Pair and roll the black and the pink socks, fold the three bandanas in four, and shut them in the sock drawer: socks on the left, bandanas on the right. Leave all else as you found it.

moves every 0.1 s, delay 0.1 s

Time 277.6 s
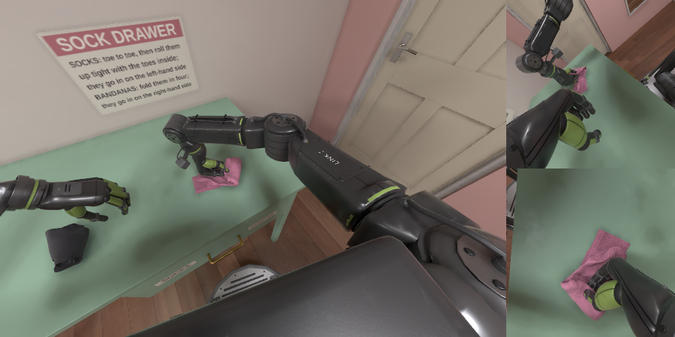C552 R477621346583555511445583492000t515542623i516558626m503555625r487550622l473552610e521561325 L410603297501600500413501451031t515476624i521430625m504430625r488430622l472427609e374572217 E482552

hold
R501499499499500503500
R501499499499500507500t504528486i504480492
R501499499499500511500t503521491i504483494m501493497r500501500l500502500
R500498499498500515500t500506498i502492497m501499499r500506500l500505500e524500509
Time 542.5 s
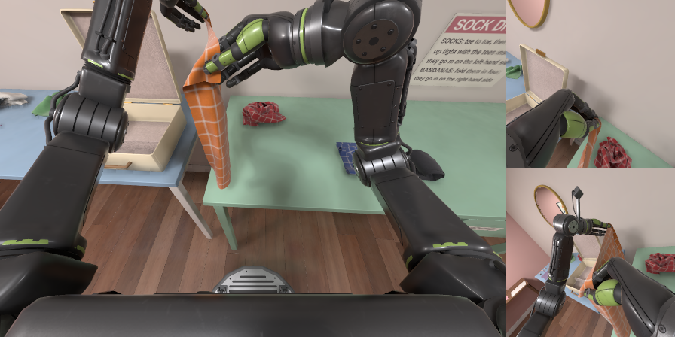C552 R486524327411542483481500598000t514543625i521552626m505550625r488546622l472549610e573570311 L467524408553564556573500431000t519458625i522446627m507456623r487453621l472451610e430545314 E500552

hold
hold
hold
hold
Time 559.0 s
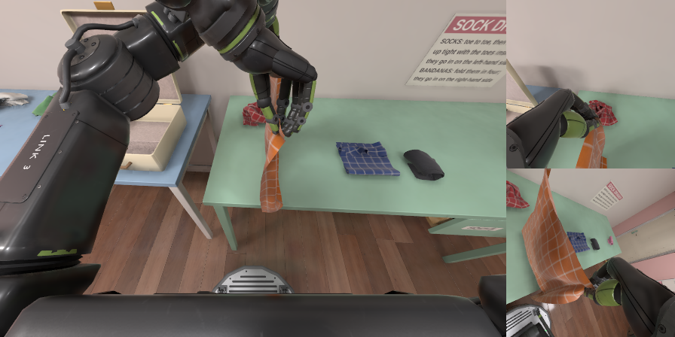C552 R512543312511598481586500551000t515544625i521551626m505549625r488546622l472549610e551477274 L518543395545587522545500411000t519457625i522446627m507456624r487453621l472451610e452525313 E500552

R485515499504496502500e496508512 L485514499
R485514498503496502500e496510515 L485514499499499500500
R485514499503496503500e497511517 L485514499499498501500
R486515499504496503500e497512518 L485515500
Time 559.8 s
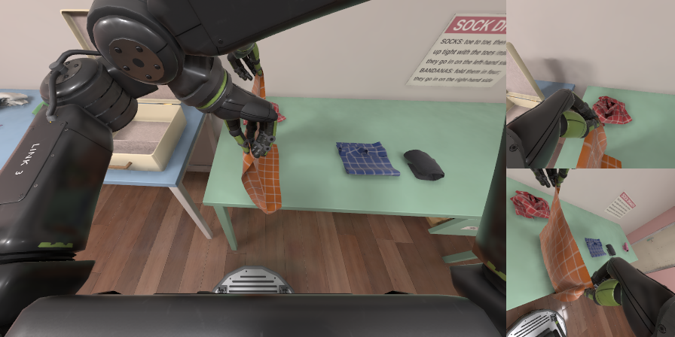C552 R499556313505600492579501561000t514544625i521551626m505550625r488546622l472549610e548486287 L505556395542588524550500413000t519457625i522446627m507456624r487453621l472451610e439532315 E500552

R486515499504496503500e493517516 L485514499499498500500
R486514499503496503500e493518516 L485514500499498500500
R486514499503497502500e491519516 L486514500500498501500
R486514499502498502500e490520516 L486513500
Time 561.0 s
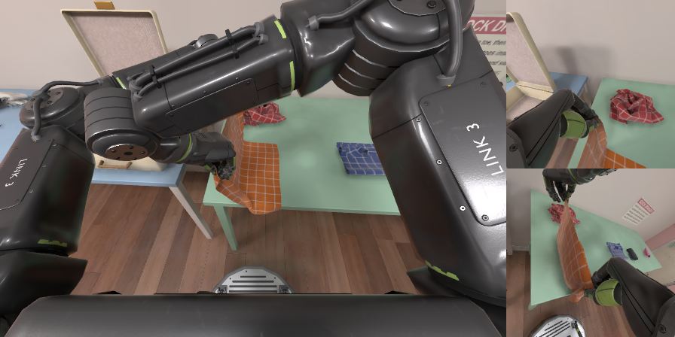C552 R479576314497600502571500571000t514544625i521551626m505550626r488546622l472549610e535509303 L485576396537590525557499418000t519457625i522446627m507456624r487453621l472451610e424541313 E500552

R486513500502498503500e489515504 L486513500500498501500
R487513500502498502500e489520506 L486512500500498501500
R490510499502498501500e491516504 L490510499
R493506499 L494506499500499501500
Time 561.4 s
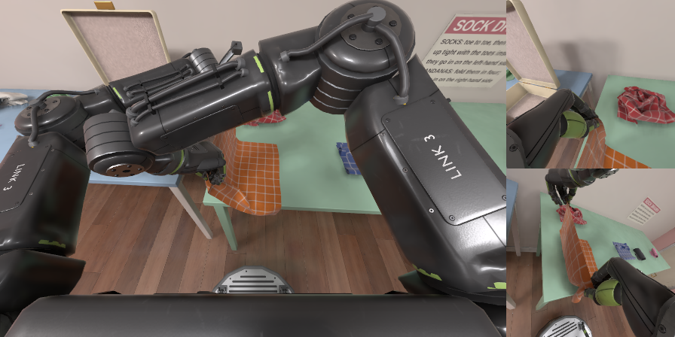C552 R473583314494600505569500573000t514544625i521551626m504550626r488546622l472549610e531516305 L478583397535590525558500419000t519457625i522446627m507456624r487453621l472451610e420544312 E500552

R498502499501499501500
L500499499
hold
R501499499
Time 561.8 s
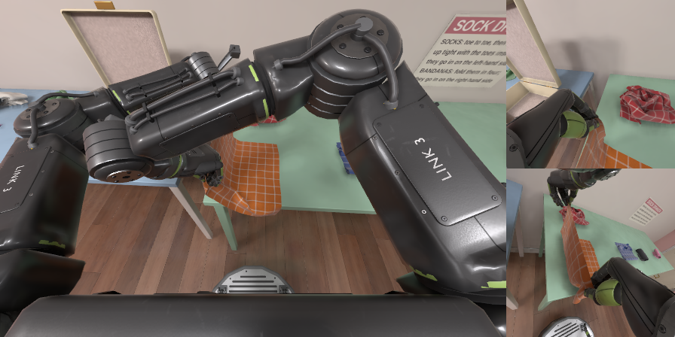C552 R471584315494600506568500574000t514544625i521551626m504550626r488546622l472549610e529518305 L477584397534591525559500419000t519457625i522446627m507456624r487453621l472451610e419545311 E500552

hold
hold
L502498499
L502498500
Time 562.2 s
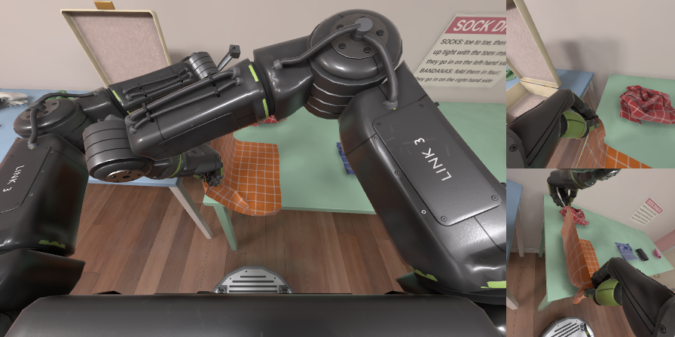C552 R471584315493600506568500574000t514544625i521551626m504550626r488546622l472549610e529518305 L477584397534591525559500419000t519457625i522446627m507456624r487453621l472451610e419545311 E500552

hold
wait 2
L501499499
R502499499
R502498501 L502498501
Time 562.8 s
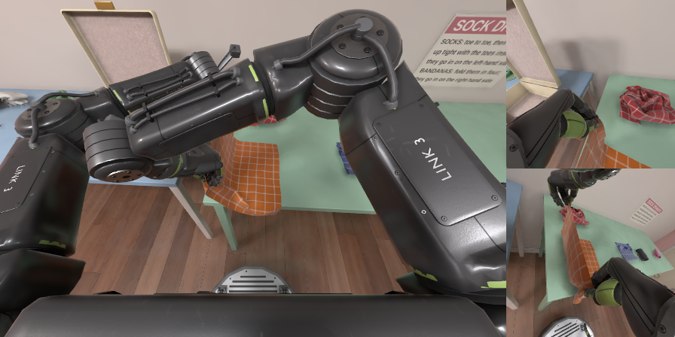C552 R471584315493600506568500574000t514544625i521551626m504550626r488546622l472549610e529518305 L477584397534591525559500419000t519457625i522446627m507456624r487453621l472451610e419545311 E500552

R502497503 L502497503
R503496507 L502496507501500499500
R503496510 L503496510
R503496511 L503496511501500499500
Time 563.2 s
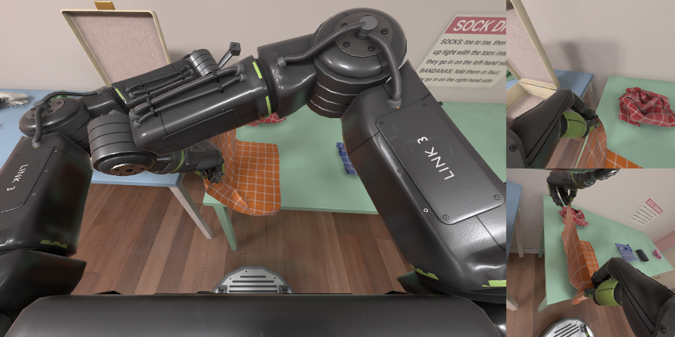C552 R472583317493600506568500573000t514544625i521551626m504550626r488546622l472549610e530518306 L477583400535590526559500419000t519457625i522446627m507456624r487453621l472451610e421545312 E500552

R503495511 L503495511501500499500
R503495511 L503495511501500499500
R503495511e504506504 L503494511501500499500
R504495511e505508505 L502495511501500498500
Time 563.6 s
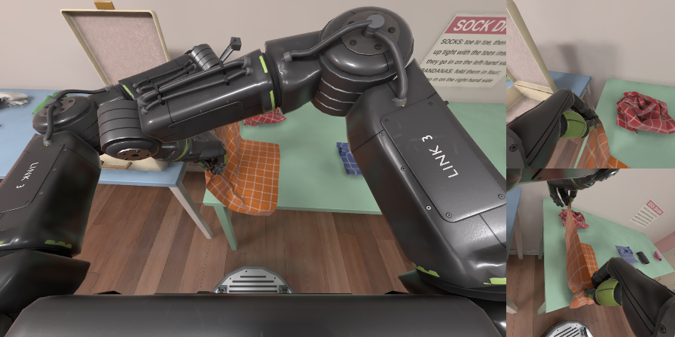C552 R473581323494600506568500574000t514544625i521551626m504550626r488546622l472549610e532517306 L479582405537589526559500419000t519457625i522446627m507456624r487453621l472451610e425545313 E500552

R504495510e504507504 L503495510
R503496507e502505503 L503496508
R502497505 L502496505502499500500
hold
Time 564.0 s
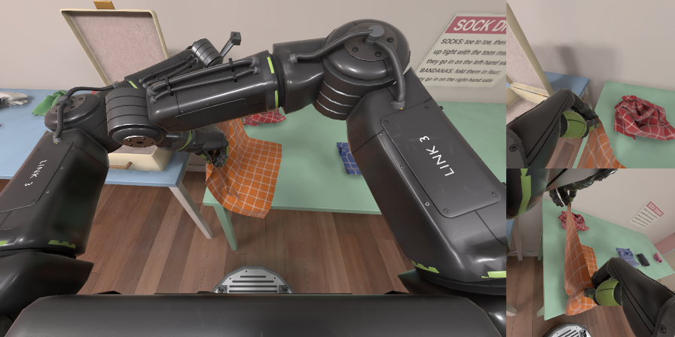C552 R474580327494600506568500574000t514544625i521551626m504550626r488546622l472549610e534520308 L479580409538589527559499419000t519457625i522446627m507456624r487453621l472451610e429545314 E500552

L501499499500500500500
hold
hold
hold
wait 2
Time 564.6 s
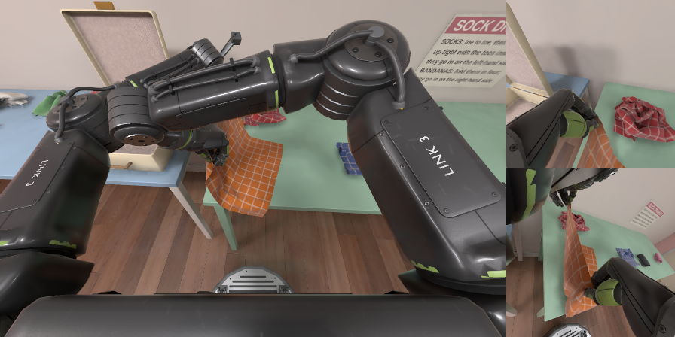C552 R474580327494600506568500574000t514544625i521551626m504550626r488546622l472549610e534520308 L479580410538588527559500419000t519457625i522446627m507456624r487453621l472451610e429545314 E500552

R501500497 L503500497501501500500
R501502495 L507502494
R501505491500499500500 L511505490500502500500
R502507489501498500500 L515506487500504500500
R502507488 L517507486500504500500
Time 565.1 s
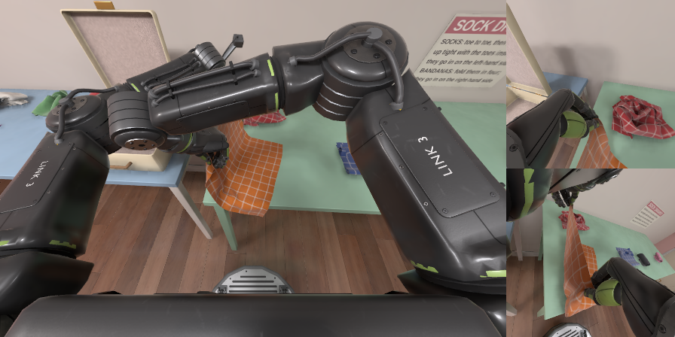C552 R474581326494600506567500574000t514544625i521551626m504550626r488546622l472549610e534521308 L482581408539588527557500418000t519457625i522446627m507456624r487453621l472451610e429546314 E500552

R501507488500498501500 L518508486500504500500
R501508488500498501500 L518508487500504500500
R502508489501498500500 L517507487500504500500e500500500
R503507489501498500500 L518508487500504500500e502501500
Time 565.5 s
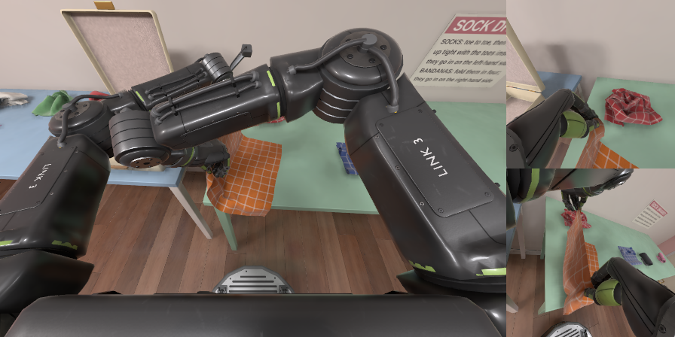C552 R474585321493600506565500576000t514544625i521551626m504550626r488546622l472549610e534522309 L489585402540588525552500415000t519457625i522446627m507456624r487453621l472451610e428548314 E500552

R504507489500498500500 L518508488501504500500
R507509490e505509505 L518510489501503500500
R511511491500500501500e506516507 L518511491501502500500
R514513492500501501500e509515507 L519512492502502501500
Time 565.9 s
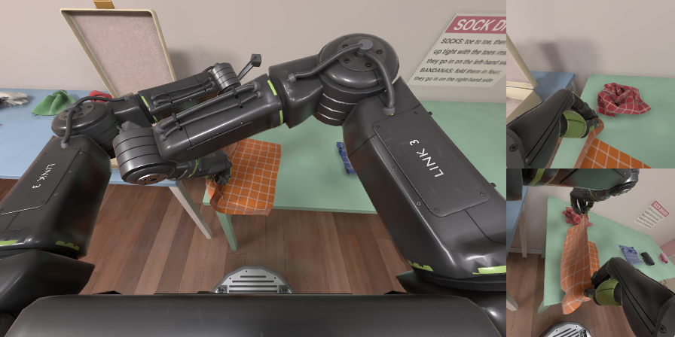C552 R476589317493600507563500577000t514544625i521551626m504550626r488546622l472549610e535525310 L496589397542588523548501412000t519458625i522446627m507456624r487453621l472451610e429549314 E500552

R517513492500501500500e508512505 L519513493503501500500
R518513493500501500500e511516506 L518512494503501500500
R518513493500502500500e512522507 L517513494503501500500
R518513494e513518506 L518513494
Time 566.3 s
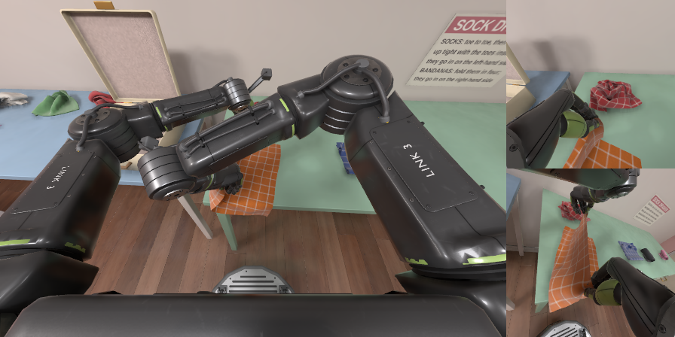C552 R482595314492599507565500576000t514544625i521551626m504550626r488546622l472549610e539531312 L504595394542587525546504411000t519458625i522446627m507456624r487453621l472451610e432552315 E500552

R517513494500501500500e511512504 L519513495503500500500
R517514494500501500500e512517504 L517514495503500501500
R517514494e513523504 L517514495503500500500
R517515494e513521503 L516515495504499500500
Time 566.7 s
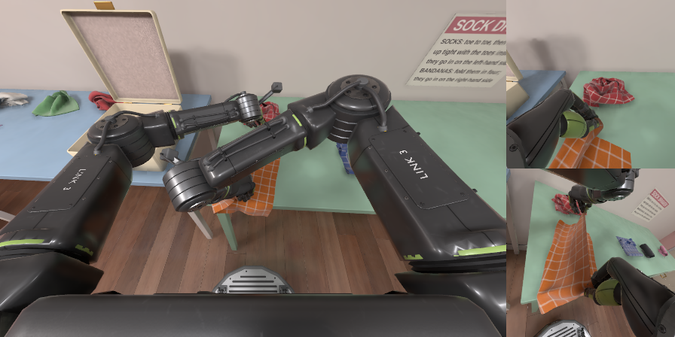C552 R489601312492599507567500575000t514544625i521551626m504550626r488546622l472549610e544539315 L511601392542586528545507411000t519458625i522446627m507456624r487453621l472451610e437556315 E500552

R516515494e512518502 L516515495504498500500
R515516494e509510501 L515516495504498501500
R515515495e506498500 L515515495504498501500
R515516494e506498500 L515516495504498500500
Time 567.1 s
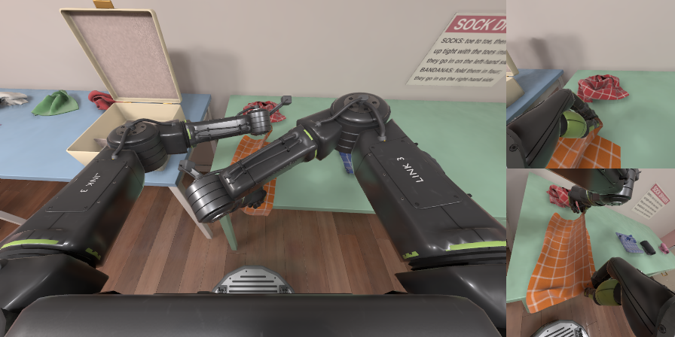C552 R496608310492599507567500574000t514544625i521551626m504550626r488546622l472549610e550545316 L518608390541585534547512412000t519458625i522446627m507456624r487453621l472451610e443561315 E500552

R514515494 L514516495504497500500
R511512495 L511512496504498501500
R508507497 L507506498503499501500
L503503499
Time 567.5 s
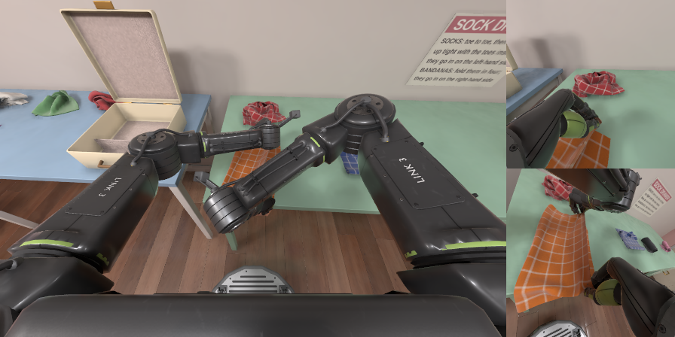C552 R502615309492599507567500574000t514544625i521551626m504550626r488546622l472549610e553546316 L524615388539583539549517415000t519458625i522446627m507456624r487453621l472451610e450566314 E500552

hold
R499499498
hold
hold
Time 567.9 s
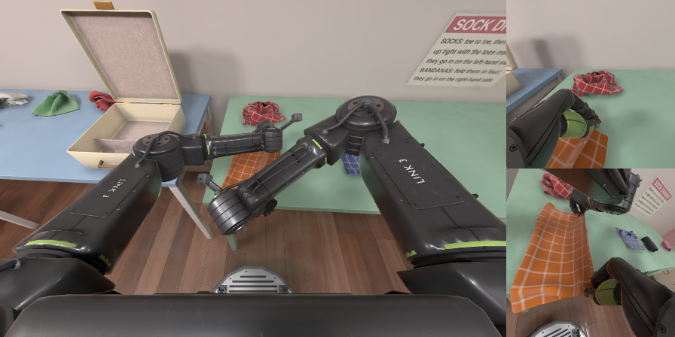C552 R503616309492599507567500574000t514544625i521551626m504550626r488546622l472549610e554547316 L525616388539583540549518415000t519458625i522446627m507456623r487453621l472451610e451566314 E500552

hold
R500500499501500500500
R501501498 L499500500501499500500
R502502497501498500500 L500502499502498500500
R503505498501497501500 L502505498502497500500
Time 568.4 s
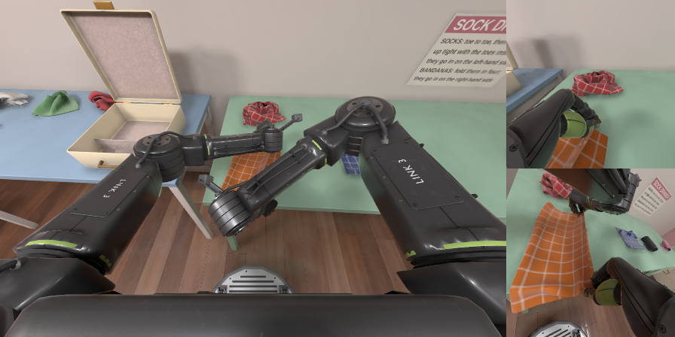C552 R503616308492599507567500574000t514544625i521551626m504550626r488546622l472549610e554547316 L525616388539583541550518415000t519458625i522446627m507456623r487453621l472451610e451567314 E500552

R505508497502496502500 L504507498503497500500
R506508496502495502500 L505508497504497500500
R506508496502495502500 L505508496503496500500
R506509497502496502500 L504508497503496500500e512514494
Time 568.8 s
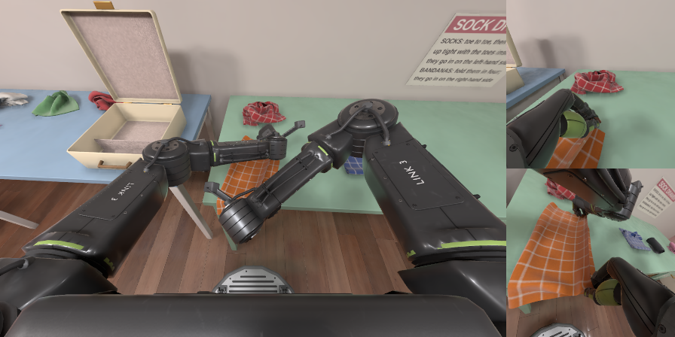C552 R505620308489599509562500578000t514544625i521551626m504551626r488546622l472549610e556549316 L527620387537581546554522418000t519458625i522446627m507456623r487453621l472451610e454570313 E500552

R506508497501496502500 L505508497504496501500e512516492
R504506497501496501500 L503507498e510513494
R503504497 L502503498502498500500e506509496
R501501498501499500500 Le503505497
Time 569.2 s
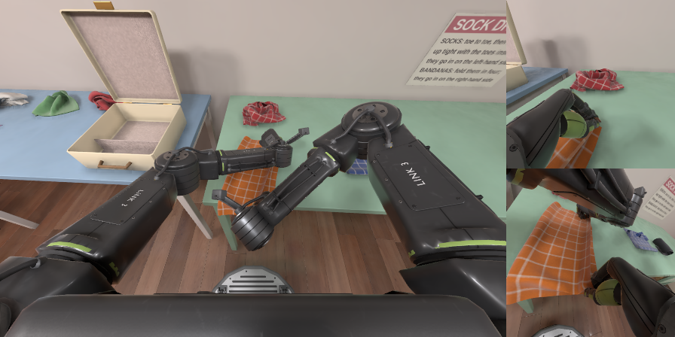C552 R507623307486599510558500581000t514544625i521551626m504551626r488546622l472549610e559550316 L529623386535579550557525421000t519457625i522446627m507456623r487453621l472451610e458575310 E500552

L499500500
hold
L499499500
hold
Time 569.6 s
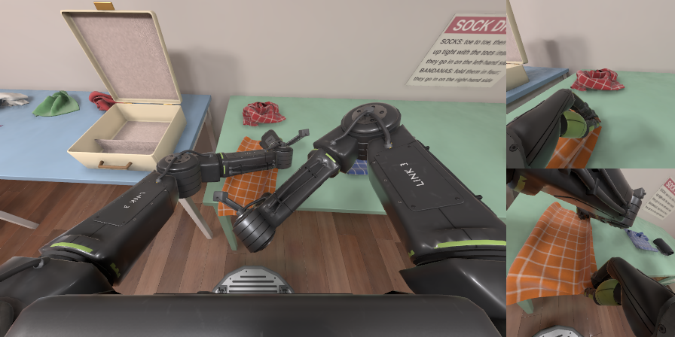C552 R508624307486598510558500582000t514544625i521551626m504551626r488546622l472549610e559550316 L529624386534579551558525422000t519457625i522446627m507456623r487453621l472451610e459577310 E500552

hold
L499498500
R500499498t505533482i498481491r500501500 L500498500t501467482i497522491
R501498498500499500500t504524489i498485494m500494496r499503500l500502500 L501498500t500475488i497518493m498501499r500498501l500498500
R502498498t502508496i499496498m500500498r500507500l499507500 L502497499t498491496i499507497m498496501r500494501l500496500
R503497498t502491499i501507499m500509499r500509500l500511500 L503497498t497507499i501496499m499486502r500490500l500489500
R504497497500499500500t503495500i502504499m500504499l500506500 L504497499t497504499i502498499m499487503r500493500l500494500
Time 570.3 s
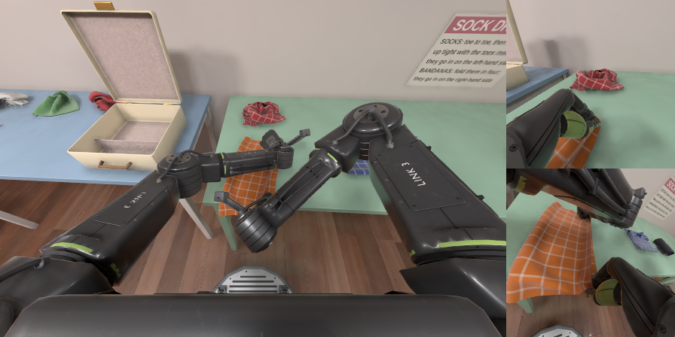C552 R509624307486599510557500582000t512543625i518552626m504552626r487549622l472551610e560550316 L530624385534579551558526422000t517458625i518446626m505458622r487451622l472449609e460577310 E500552

R507496496t502488500i502513499m500511500r500511500l500509500 L508497498t496512500i501490499m499482502r500489500l500489500
R511495496t501492500i501508499m500505500r500507500l500505500 L511496496t499507500i501493499m499491501r500495500l501495500
R512494495t500491500i501508500m500507500r500509500l501506500 L512496495t500509501i501491500m500490501r500492500l501491500
R512493494i500504500m500504500l501507500 L512495496i500495500r500495500
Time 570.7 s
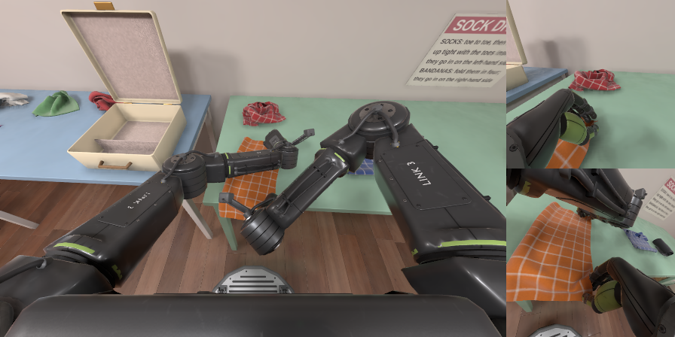C552 R512622305486598510557500582015t515532624i521562625m504562625r488561621l472562610e563549316 L533623385534579551558526422014t514468624i521439625m504439625r487439622l472438610e463577309 E500552

R510490495r500504500 L510492496500501500500t500504500r500495500l500495500
R508488496e508489499 L508488496e503497500
R506486497 L506485497500500500500e505492502
R504484497 L505484497e505490503
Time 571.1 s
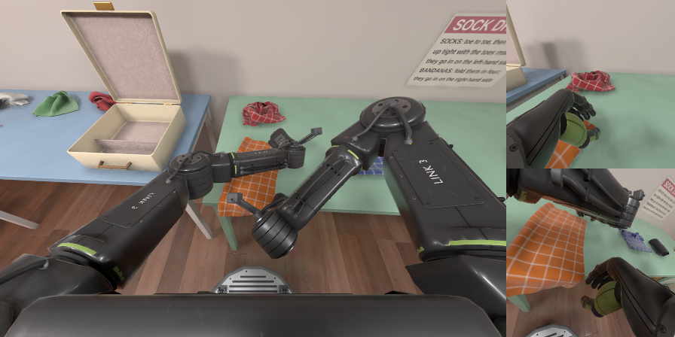C552 R516619304486598510557500582023t515528624i521566625m504566625r488566622l473569610e567546316 L538620383534579551557526422023t515472624i521434625m504434626r487434622l473432610e466576309 E500552

R504484497 L505483498
R505485497 L504484498
R503487498 L503487498
R501492498 L502491498
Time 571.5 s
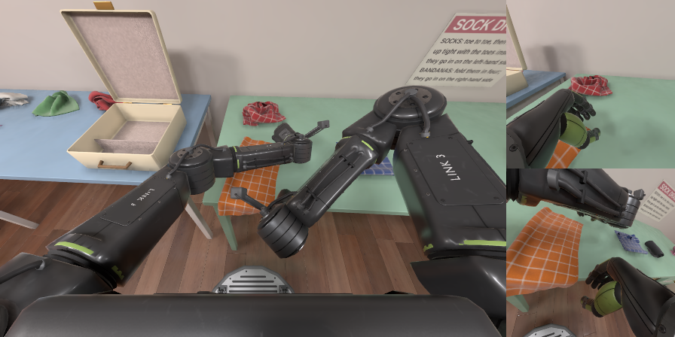C552 R519612303486598510557500582023t515528624i521566625m504566625r488567622l473569610e570541315 L541613383534579551557526422024t515473624i521434625m504434626r487433622l473432610e468572310 E500552

R500496499
hold
hold
hold
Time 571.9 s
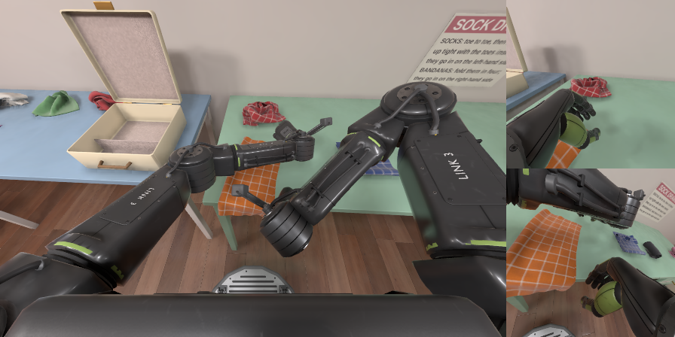C552 R519610303486598510557500582023t515528624i521566625m504566625r488567622l473569610e571540315 L541611383534579551557526422024t515473624i521434625m504434626r487433622l473432610e468571310 E500552

hold
hold
R498499499 L497498499
hold
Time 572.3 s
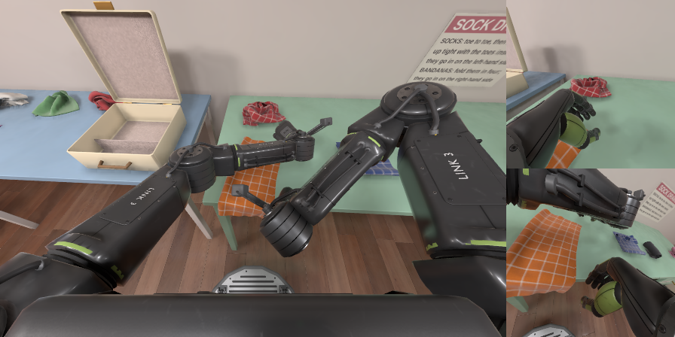C552 R519610303486598510557500582023t515528624i521566625m504566625r488567622l473569610e571540315 L541611383534579551557526422024t515473624i521434625m504434626r487433622l473432610e468571310 E500552

R498499499
L499499499
hold
hold
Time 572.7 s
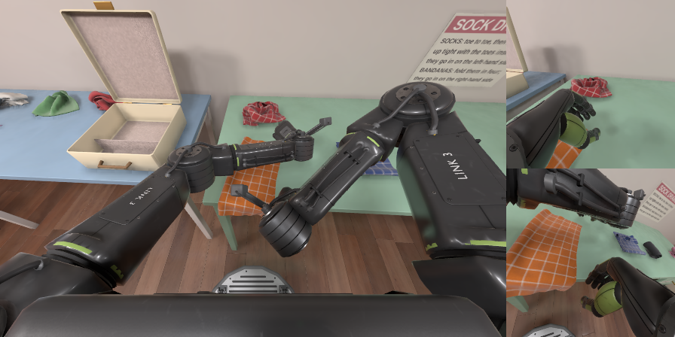C552 R519610303486599510557500582023t515528624i521566625m504566625r488567622l473569610e570540315 L541611383534579551557526422024t515473624i521434625m504434626r487433622l473432610e468571310 E500552

hold
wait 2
B498503498
B492511490
B483523478
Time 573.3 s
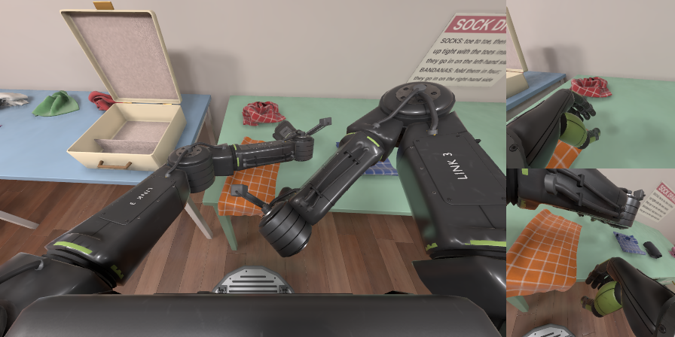C552 R519610302486598510557500582023t515528624i521566625m504566625r488567622l473569610e570540314 L541611382534579551557526422024t515473624i521434625m504434626r487433622l473432610e467571310 E500552

B474534468
B469541463
B468543461
B470540463
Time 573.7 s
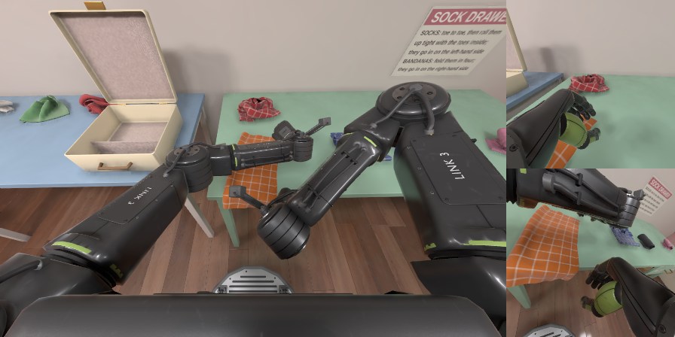C552 R518610302486598510557500582024t515528624i521566625m504566625r488567622l473569610e568540315 L540611382534579551557526422024t515473624i521434625m504434626r487433622l473432610e466571310 E500552

B476533470
B484522480
hold
hold
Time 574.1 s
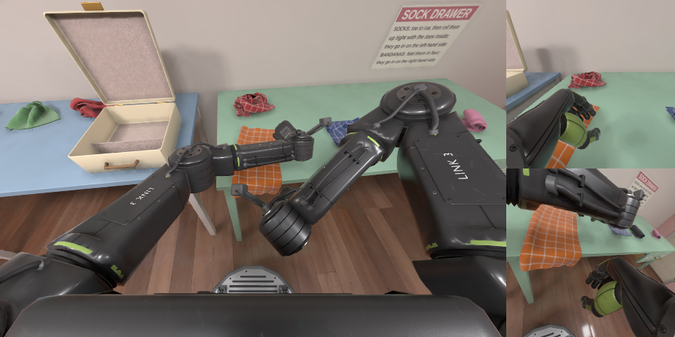C552 R520610303486599510557500582024t515528624i521566625m504566625r488567622l473569610e572540316 L541611383534579551557526422024t515473624i521434625m504434626r487433622l473432610e470571311 E500552

hold
hold
hold
hold
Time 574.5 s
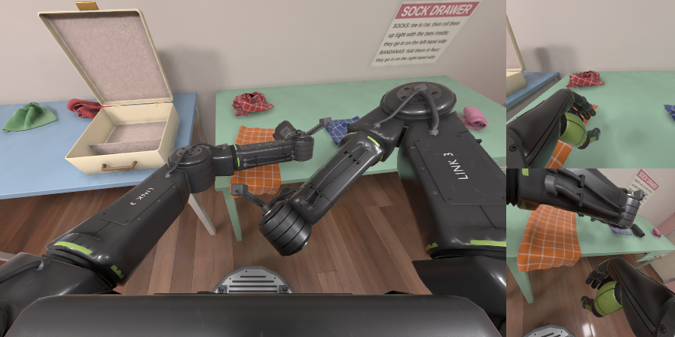C552 R519610303485598509557500582024t515528624i521566625m504566625r488567622l473569610e570540314 L541612382534579551557526422024t515473624i521434625m504434626r487433622l473432610e467571309 E500552

hold
hold
hold
hold
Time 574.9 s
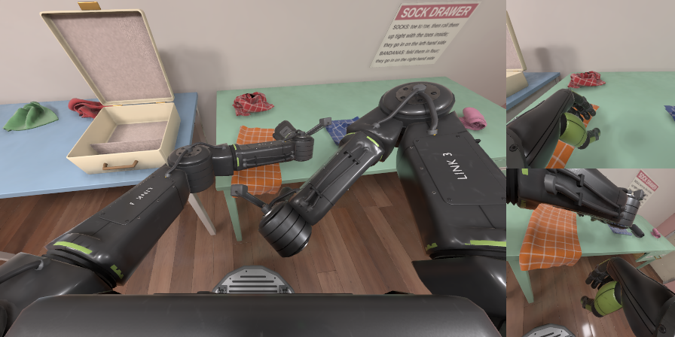C552 R519610303486599510557500582024t515528624i521566625m504566625r488567622l473569610e570540315 L541611383534579551557526422024t515473624i521434625m504434626r487433622l473432610e468571310 E500552

R500499503500498499500t500499500m500501500 L496497498499500503500i500499500l500499500
R500500508500495498500t500498500i500501500m500502500r500502500l500501500 L493495497498501506500t500501500i500498500m500498499r500498500l500498500
R501501516500491497500 L489492496497502510500
R502501522500488496500t500497500i500503500m500503500r500503500l500503500 L486491495496502513500t500503500i500498500m500497500r500497500l500498500
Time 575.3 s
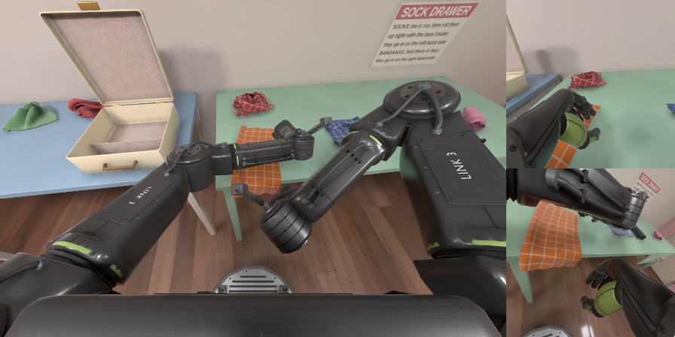C552 R519610304487599509554500584025t515527624i521567625m504567625r488567622l473569610e572539314 L539610382531581550556527421024t515473624i521433625m504433625r487433622l473431610e467570310 E500552

R503501525500487495500t500498500i500502500 L485490494496503515500
R503501525500486495500t500497500i500503500m500503500r500502500l500503500 L485490494496503516500t500503500i500498500m500498500r500498500l500497500
R503501525500486495500e517487492 L485490495495502516500i500498500
R503501525500486495500t500498500i500502500m500502500r500502500l500502500 L485490494495502516500t500502500i500497500m500498500r500498500l500497500
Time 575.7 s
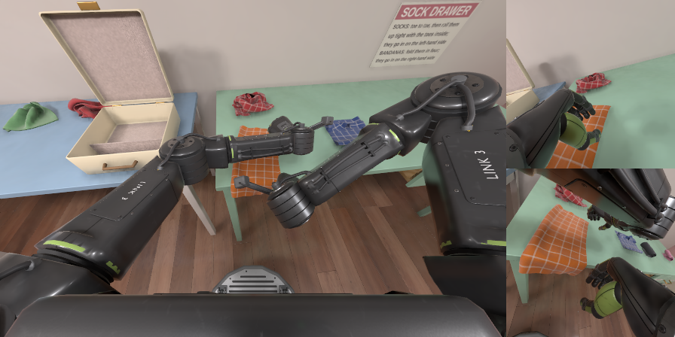C552 R521611315492600506536497593030t515524624i521569625m504570625r488570622l473572610e581535311 L533607380514589544546534418030t515476624i521431625m504431625r487430622l473429610e465566312 E500552

R503500524501487495500 L485491493495503516500e498486503
R504500523501487496500t500497500i500503500m500503500r500503500l500503500 L484492492496503515500t500503500i500497500m500497500r500497500l500497500e495487503
R505501518502486497500 L479493488497506511500e483490506
R507502511504486498500t500496500i500504500m500504500r500504500l500504500 L474494483499509508500t501504500i500496500m500496500r500496500l500496500e466497506
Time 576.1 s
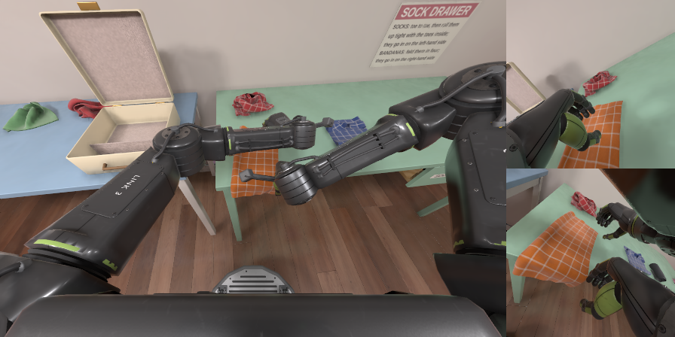C552 R523612326498600506516495599035t515522624i521572625m504572625r488572622l473574610e587531308 L526604377494592538534537414034t514478624i521428625m504428625r487428622l472425610e463560314 E500552

R507500506506486500500 L468495478500512504500e451503504
R506499503506486501500t500496500i500504500m500504500r500504500l500504500e527509487 L465498473501514501500t500505500i500496500m500496500r500496500l500496500e442502500
R507500500507486501500e533518484 L464499471501515500500e440498496
R509501500507485501500t500495500i500504500m500504500r500504500l500504499e534520481 L465499470501516500500t500505500i500496500m500496500r500496500l500496500e441497492
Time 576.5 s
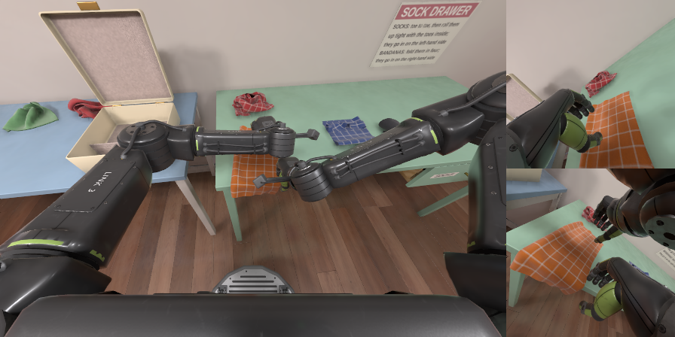C552 R526613330498599512494488599043t515519624i521576625m504576625r488576622l473578610e596531304 L513602368494592539515539409042t515482624i521424625m504424625r487424622l472421610e443560315 E500552

R510501500507485502500e534519477 L466500470501516500500e442497487
R510501500507486502500t500495500i500504500m500504500r500504500l500504500e533519475 L466500471501516500500t500504500i500496500m500496500r500496500l500496500e444495483
R509501499507486502500r500503500e531519473 L466501471501516500500m500497500e444495478
R509500498507486502500t500497500i500503500m500503500r500504500l500503500e529518471 L466503470501515499500t500503500i500497500m500496500r500497500l500497500e445496473
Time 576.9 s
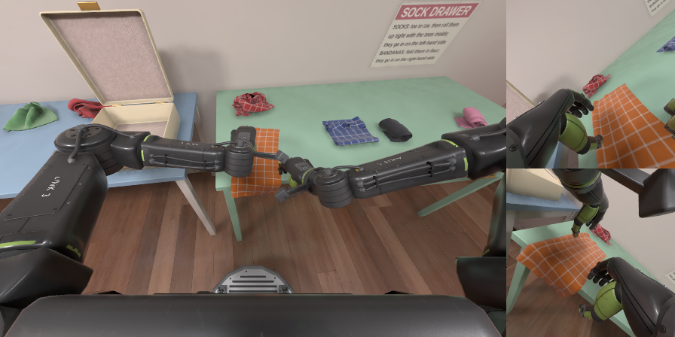C552 R531613331493597522473477593052t515514624i521580625m504580625r488580622l473583609e611540294 L498602356503591541493541409051t515486624i521420625m504420625r487420622l472417610e418558311 E500552

R510501497507488503500e526516470 L467505469503515499500m500498500
R511502496507491504500t500498500i500503500m500502500r500503500l500502500 L469508468504514498500t500503500i500497500m500497500r500497500l500498500
R511502495507492504500 L471511467504514497500i500498500
R510502495507492504500t500497500i500503500m500502500r500502500l500501500 L471513467504514498500t500503500i500498500m500498500r500497500l500498500
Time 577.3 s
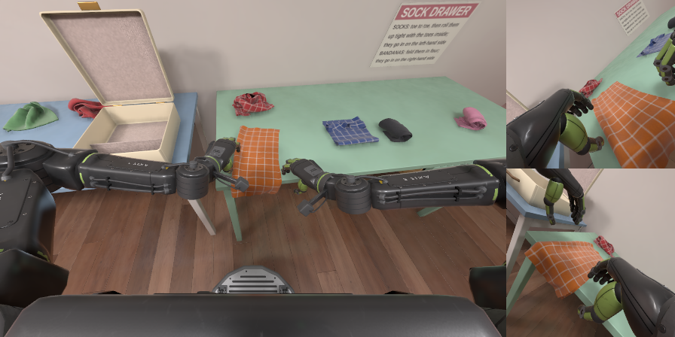C552 R535614331484594530458466584057t515511624i521583625m504583625r487584622l473586609e622547282 L484605343514589543474546415057t515489624i521417625m504417625r487417622l472414610e395558297 E500552

R510502494507492505500l500501500 L471513468505514498500
R511502493506493505500t500497500i500502500m500503500r500502500l500503500 L472513468505513497500t500502500i500498500m500498500r500498500l500498499
R511502493506493505500 L472513468504513497500
R510502494507493505500 L473512469504513498500i500498500m500498500
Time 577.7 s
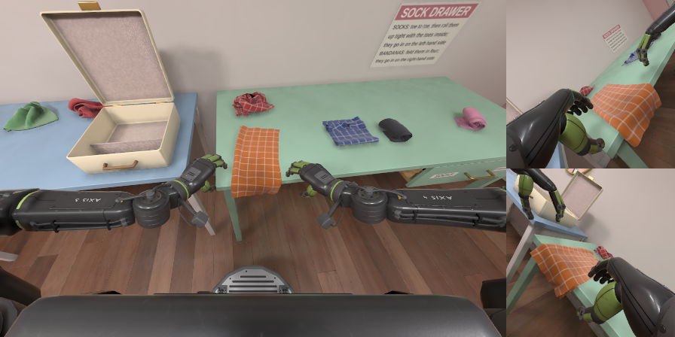C552 R540615329475589537450455574063t515508624i521586625m504585625r487586622l472588609e629551269 L472610329526585546459553426062t515492624i521415625m504415625r487414622l472412610e377560274 E500552

R509502495505494503500r500501500 L479510476503511498500t500501500l500497499
R506501497503496502500 L487507484502507499500
R503500499 L494504493
L498501499500501500500
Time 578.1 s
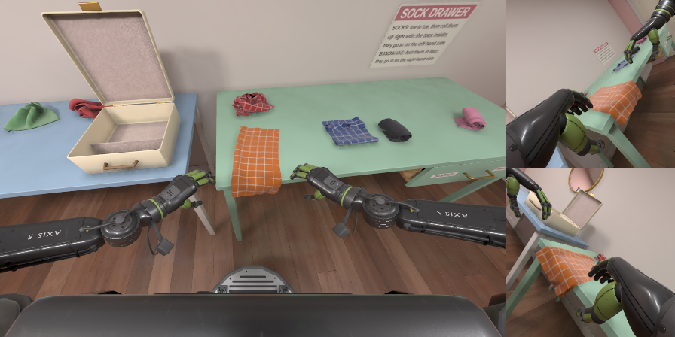C552 R543616327467585541447448567065t515507624i521586625m504587625r487587622l472590609e632554261 L464614320535582545450557435065t515493624i521413625m504413625r487413622l473413610e370557255 E500552

hold
hold
hold
hold
hold
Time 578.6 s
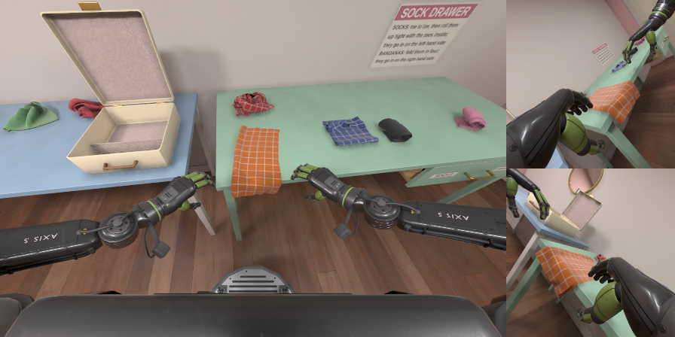C552 R543616327467585541447447566065t514507624i521586625m504587625r487587622l472590609e633554260 L463615318536582545449557436065t515493624i521413625m504413625r487413622l473412610e370557254 E500552

L501499500
hold
hold
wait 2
Le500503497
